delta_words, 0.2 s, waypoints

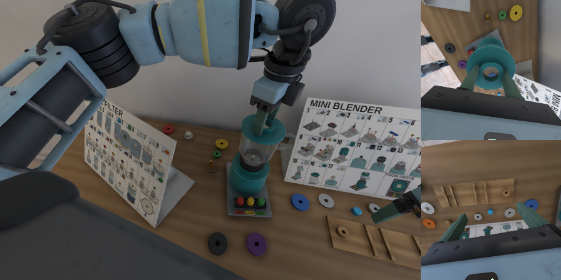R 444 400 114, 0 100 0, -99 0 10, 110. L 131 266 295, 0 100 0, 67 0 74, 50. Base. Head 22 48. Camera 555, 0 74 67, 100 0 0

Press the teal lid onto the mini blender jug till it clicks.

R right 0 L down 1 open 11 B500500500
